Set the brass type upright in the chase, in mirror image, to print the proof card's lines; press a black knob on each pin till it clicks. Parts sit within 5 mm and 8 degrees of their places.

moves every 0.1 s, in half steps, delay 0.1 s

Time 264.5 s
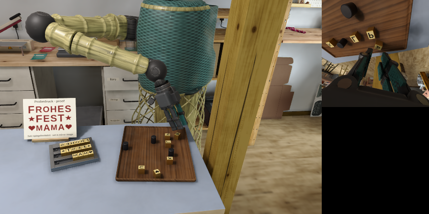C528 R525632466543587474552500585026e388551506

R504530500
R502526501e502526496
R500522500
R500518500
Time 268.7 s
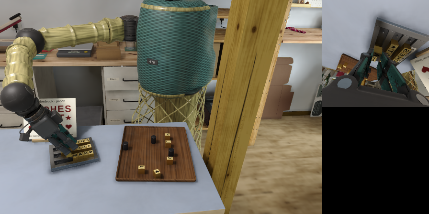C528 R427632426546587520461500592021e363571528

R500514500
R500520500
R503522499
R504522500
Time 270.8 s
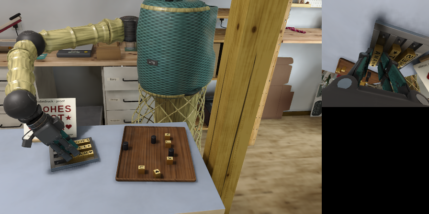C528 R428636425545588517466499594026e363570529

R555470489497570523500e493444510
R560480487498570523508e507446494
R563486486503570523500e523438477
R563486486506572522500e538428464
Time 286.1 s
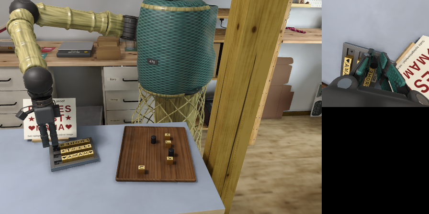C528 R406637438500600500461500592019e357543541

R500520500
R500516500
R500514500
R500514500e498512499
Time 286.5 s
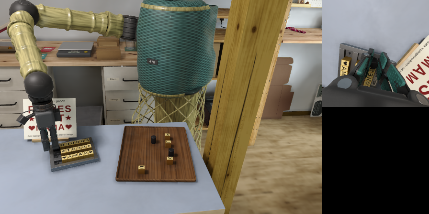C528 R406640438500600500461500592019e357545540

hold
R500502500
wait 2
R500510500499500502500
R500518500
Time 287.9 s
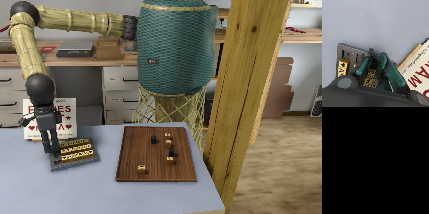C528 R406642438500600500461500592019e357546540

R498506499500500500500
R498500499
R498498499e501502498
Re501502498
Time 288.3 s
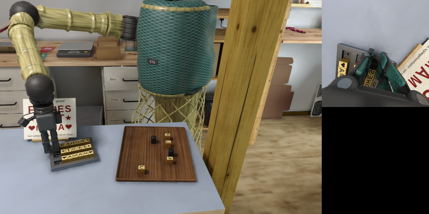C528 R406642438500600500460500592019e357546540

hold
hold
R500498500
R502498501
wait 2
R502498501500500500510
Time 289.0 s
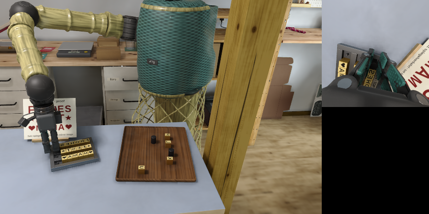C528 R406642438500600500461500592019e357546540

R502498501500500500506
hold
hold
R500492500
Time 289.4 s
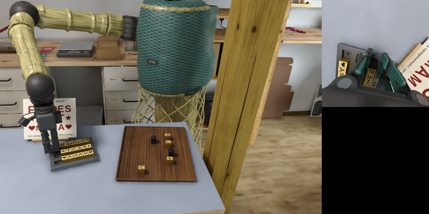C528 R406642438500600500461500592025e357545540

R500478500
R510466502e501488503
R528460506e505482498
R554462511502500501509e510478491
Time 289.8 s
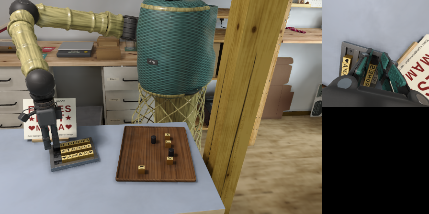C528 R409636439500600500461500592025e357542541

R587468516e520474478
R610476522e525476472
R620480524e530478465
R620486524e535480461
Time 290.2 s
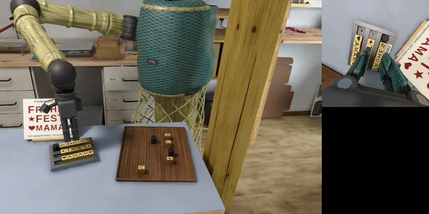C528 R431630443499600500461500592034e362537535

R620492524e542482455
R620494524e545484452
R620494524e548488449
R620498524e554488447
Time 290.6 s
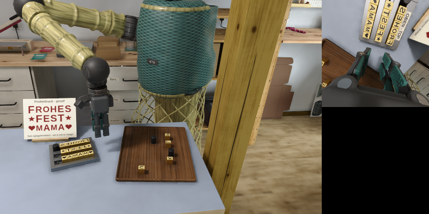C528 R457628448499600500461500592034e372533524

R620502526e559490445
R620502524e564492445
R620506524e569496443
R608512523e564500449
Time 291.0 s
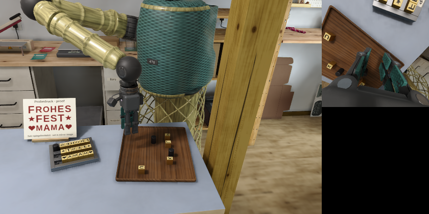C528 R483629454499600500461500592034e387531512

R586514518e553502460
R556518512e534512471
R526520505e515512485
R506516501
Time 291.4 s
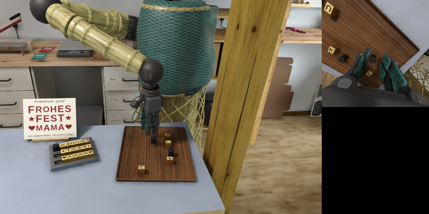C528 R496633456499600500460499592034e396533505

R500508500
hold
hold
hold
hold
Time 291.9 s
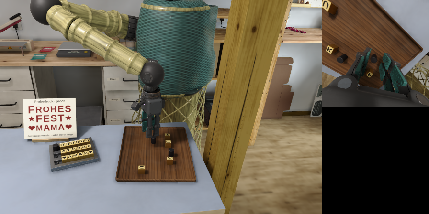C528 R496634456500600500460500592034e396533505

R502510501
R505522502
R504528502
R502530501
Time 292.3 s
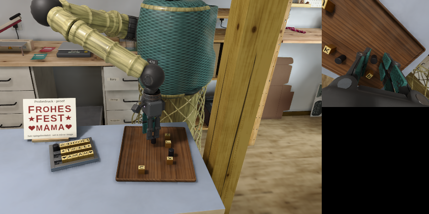C528 R497638457499600500461500592034e397535504

R500526500e498520495
R500518500
R500510500
hold
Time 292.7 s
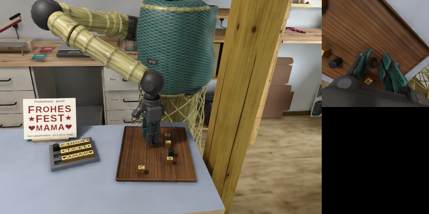C528 R497642457500600500461500592034e397538503

hold
R500498500500500500466
hold
hold
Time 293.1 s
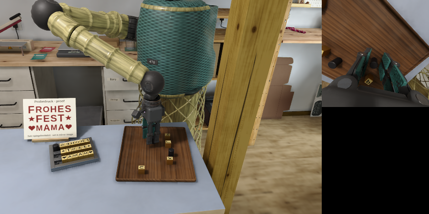C528 R497642457500600500460500592019e397538503

hold
hold
hold
R500484500
R498468499
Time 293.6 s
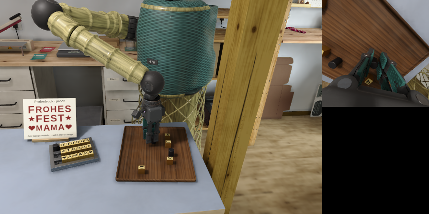C528 R497640457500600500461500592019e397537503

R493456497e487480514
R481452494
R446458483
R412468472e441492544
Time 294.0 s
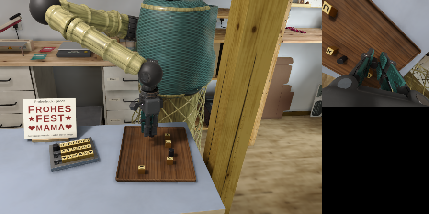C528 R491631455499600500460500592019e392532508

R391478465e432504551
R383486464e433506554
R382490461e441506550
R382494461e446508548
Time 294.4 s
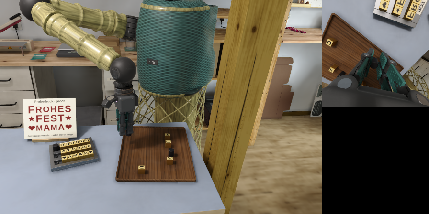C528 R466628447500600500460500592019e378533519

R381498463e452510544
R379500462e455512543
R380500460e462514538
R382504461e465518535
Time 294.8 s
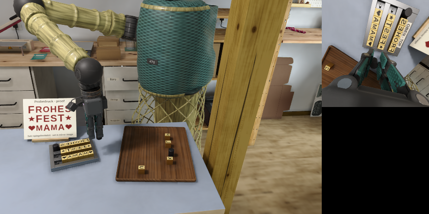C528 R440627439500600501460499592019e368536528

R382508461e469520530
R385512463e474522526
R403516468
R425518476
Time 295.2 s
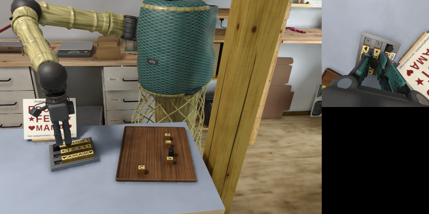C528 R415630431500600501461499592019e362541534

R461520485
R487520494
R498514499
hold
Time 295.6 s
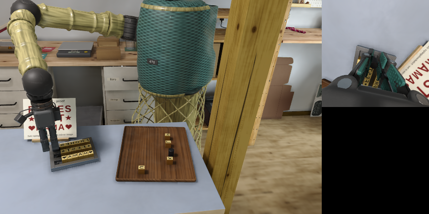C528 R409634429500600501460499592019e362543534

R502500501
hold
R503500499
hold
hold
